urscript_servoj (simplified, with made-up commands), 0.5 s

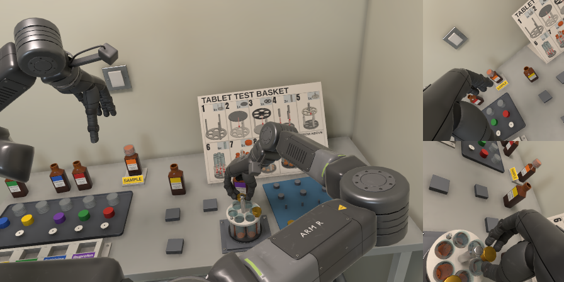R joints 96 60 -101 84 119 -55 -48, 520 -295 109, 0 0 -100, 47 88 0, 22, tips 14 27 124, 24 65 125, 6 64 125, -10 42 57, -22 41 52. L joints 112 11 -63 92 73 -113 74, 437 -12 407, 0 0 -100, -100 0 0, 96, tips 15 12 123, 21 -106 124, 4 -106 125, -13 -107 122, -28 -104 102. Torso joints 304. Base. Camera -198 -300 721, 85 8 -51, 2 -99 -11
right: servoj([1.6752, 1.0432, -1.7634, 1.4710, 2.0840, -0.9641, -0.8333])
right: rq_move(196)
right: set_thumb([0.014, 0.027, 0.124])
right: set_index([0.024, 0.065, 0.125])
right: set_middle([0.006, 0.064, 0.125])
right: set_ring([-0.010, 0.042, 0.057])
right: set_little([-0.022, 0.041, 0.052])
left: servoj([1.9495, 0.1947, -1.0983, 1.6110, 1.2676, -1.9750, 1.2880])
left: rq_move(0)
left: set_thumb([0.015, 0.012, 0.123])
left: set_index([0.021, -0.106, 0.124])
left: set_middle([0.004, -0.106, 0.125])
left: set_ring([-0.013, -0.107, 0.122])
left: set_little([-0.028, -0.104, 0.102])
set_torso([0.304])
set_base([0.000, 0.000, 0.0000])

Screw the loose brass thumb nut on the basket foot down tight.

right: servoj([1.5877, 0.6636, -1.6513, 0.8655, 2.2084, -1.7450, -1.9540])
right: rq_move(194)
right: set_thumb([0.015, 0.028, 0.124])
right: set_index([0.024, 0.066, 0.125])
right: set_middle([0.007, 0.066, 0.125])
right: set_ring([-0.010, 0.039, 0.062])
right: set_little([-0.022, 0.039, 0.058])
left: servoj([1.9482, 0.1953, -1.0984, 1.6148, 1.2683, -1.9753, 1.2907])
set_base([0.000, 0.000, -0.0002])
